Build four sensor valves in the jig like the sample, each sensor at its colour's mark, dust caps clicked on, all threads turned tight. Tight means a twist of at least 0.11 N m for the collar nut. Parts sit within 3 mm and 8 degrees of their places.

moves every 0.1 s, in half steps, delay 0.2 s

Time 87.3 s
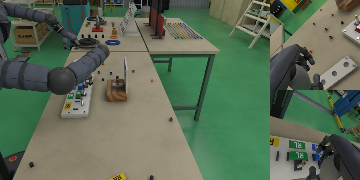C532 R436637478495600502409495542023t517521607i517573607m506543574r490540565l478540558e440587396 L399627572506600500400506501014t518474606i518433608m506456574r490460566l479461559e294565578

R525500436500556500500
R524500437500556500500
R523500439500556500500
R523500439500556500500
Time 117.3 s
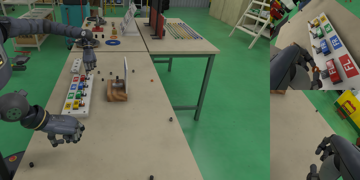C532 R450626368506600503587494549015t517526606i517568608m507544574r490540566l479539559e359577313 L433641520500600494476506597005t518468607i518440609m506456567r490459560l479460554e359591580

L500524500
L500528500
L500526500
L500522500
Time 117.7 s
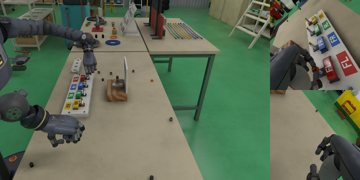C532 R450626368506600503587494549015t517526606i517568608m507544574r490540566l479539559e359577313 L433646520500600494476506597005t518468607i518440609m506456567r490459560l479460554e359593579

L500516500
L500510500
hold
hold
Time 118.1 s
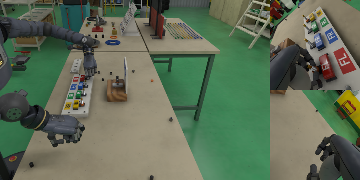C532 R451626368506600503587494549015t517526606i517568608m507544574r490540566l479539559e359577313 L433650520500600494476506597005t518468607i518440609m506456567r490459560l479460554e360595579

hold
Li500502499
Lt501500500i500501500
Lt500502500i500498500
Lt500504501i500497500
L500492500t499504500i499496499
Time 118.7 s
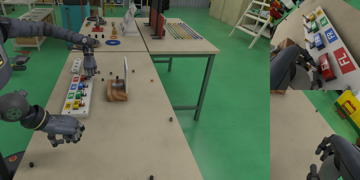C532 R450626368506600503587494549015t517526606i517568608m507544574r490540566l479539559e359577313 L433651520501600494476506597005t518468607i518440609m506456567r490459560l479460554e360595579

L500478500t499507499i499492499m500500502r500500502l500500501
L500458500498500499500t499504499m500500504l500500502
L502444504m500500505r500501503e499474506
L525446520500494500500i500499500m500500504r500501503l500500502
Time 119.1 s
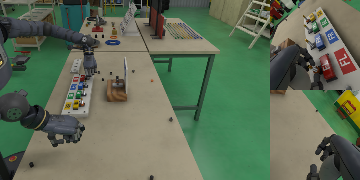C532 R451626368506600503587494549015t517526606i517568608m507544574r490540566l479539559e359577313 L433648520501600494476506597015t518475606i517433608m506457568r490460561l478460555e359594579

L553456540500488500500m500500503r500500502
L573476554500482500500r500500502l500500502
L584492558500478500500r500500502
L592500552500474500500m500500501r500500502
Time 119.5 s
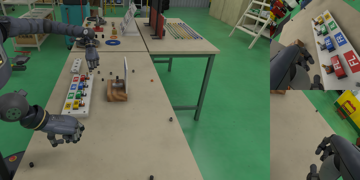C532 R450626368506600503587493549015t517526606i517568608m507544574r490540566l479539559e359576313 L439638524502600494472506596017t517476606i517431608m506457573r490460564l478460557e362590579

L596500538500472500500e558496470
L600500517503472499500l501501501e565492462
L604502495503470499500e570494454
L602512478501472498500e571502445
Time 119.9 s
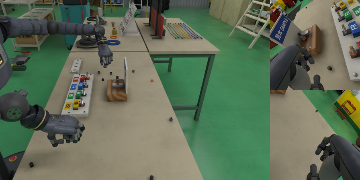C532 R450626369506600502587494549015t517526606i517568608m507544574r490540566l479539559e359576313 L458637534502600493455507589017t517476606i517431608m506457574r490460566l478460558e372590574

L593526470501474498500e566504442
L576544472503478499500
L557556479501482498500
L533554488501488498500
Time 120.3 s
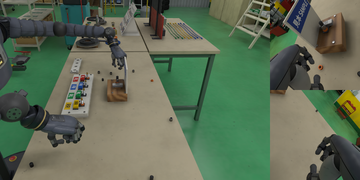C532 R451626368506600502587494549015t517526606i517568608m507544574r490540566l479539559e359576313 L479640531503600494438506579017t517476606i517431608m506457574r490460566l479461559e387590563

L518540494
L507522497501498498500
L502506497501498498500
hold
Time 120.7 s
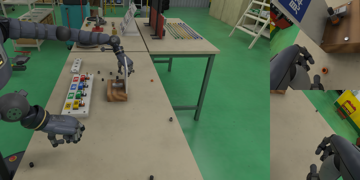C532 R451626368506600502587494549015t517526606i517568608m507544574r490540566l479539559e359576313 L488650528503600495431506573017t517476606i517431608m506457574r490460566l479461559e394594554

hold
L496512495
L492524490
L492530490
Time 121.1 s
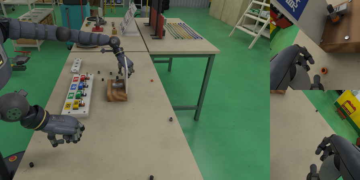C532 R450626368506600503587494549015t517526606i517568608m507544574r490540566l479539559e359576313 L488650528504600495431506572017t517476606i517431608m506457574r490460566l479461559e394595554

L494526494501500498500
L498522496
L500518500
L501512498
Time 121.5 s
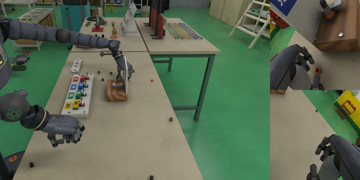C532 R451626368506600503587494549015t517526606i517568608m507544574r490540566l479539559e359576313 L487656526504600496431506572017t517476606i517431608m506457574r490460566l479461559e392597554

hold
hold
hold
Lt500495500i500505500
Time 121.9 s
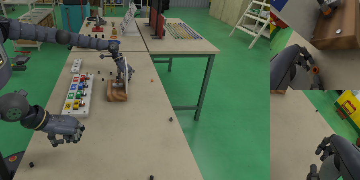C532 R450626368506600503587494549015t517526606i517568608m507544574r490540566l479539559e359576313 L487658526505600496431506572017t517475606i517431608m506457574r490460566l479461559e393599553

hold
Li501505500
Li501505500
Li501505500
L499500502t500498501i500505500
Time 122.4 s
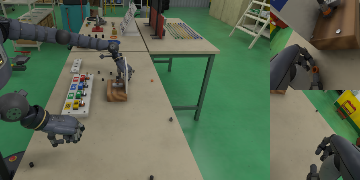C532 R450626368506600503587494549015t517526606i517568608m507544574r490540566l479539559e359576313 L487658526505600496431506572010t517471606i518436608m506457574r490460566l479461559e393599553

Lt500497501i500505500
Lt501500500i500501499
Lt501498499i501503498m500500498r500499498l500500499
Lt501497498i501504497m500500497r500500497l500500497
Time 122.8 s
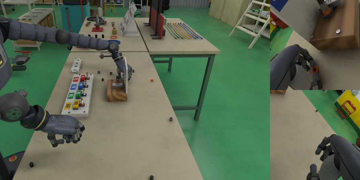C532 R450626368506600503587494549015t517526606i517568608m507544574r490540566l479539559e359576313 L486658526505600496431506572006t517469607i518440609m506457574r490460566l479461559e392599553

L500498500m500500497l501500497
L500490500t500496498i501506498m500500497r500500497
L500478500500502500500m500500497r500500497l501499498
L500466500m500500497l500500498
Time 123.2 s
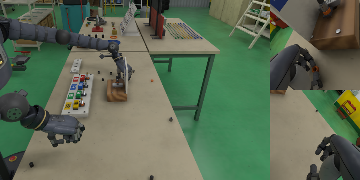C532 R451626368506600503587494549015t517526606i517568608m507544574r490540566l479539559e359576313 L486658526504600496431506572005t518468606i518440608m506457571r490460563l479461557e392599553

L498450508500504500500t499497498m500500497r500500497l500500498
L493430519500506500500m500500497l500500498e499462521
L488422539500508500500
L477430564499510502500m500500497r500499497l500499498
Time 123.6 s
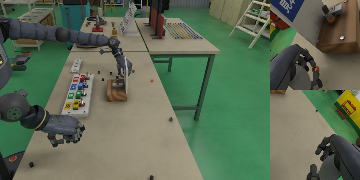C532 R451626368506600503587494549015t517526606i517568608m507544574r490540566l479539559e359576313 L486649527504600496433506574004t518468606i518440608m506456568r490460560l479460554e392596555

L469450584499512502500
L467472597500514500500
L459488597500516500500m500499498r500499499l500499499
L446496591500516500500
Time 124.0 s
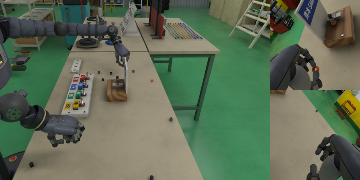C532 R450626368506600503587494549015t517526606i517568608m507544574r490540566l479539559e359576313 L481636542504600496439506579004t518468606i518440609m506456564r490459557l479459552e389589561

L435500552499516502500e455496538
L424502494501516503500r499499499
L423500441502518501500
L434500413500518500500
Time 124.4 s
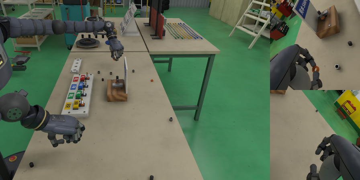C532 R451626369506600503587494549015t517526606i517568608m507544574r490540566l479539559e359576313 L469636556503600495448506585005t518468606i518440609m506455563r490459557l478459551e383588567

L447500402499516502500
L454502399499516502500
L454500399499516502500e486498508
L454500399497516501500
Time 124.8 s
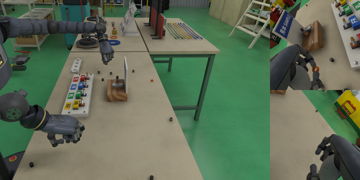C532 R450626368506600503587494549015t517526606i517568608m507544574r490540566l479539559e359576313 L456636538503600496459505591005t518467606i518440609m506455563r490458556l478459551e371590575

L454500399498514499500
L454506399500512500500
L456508403499512502500
L460510412499510502500
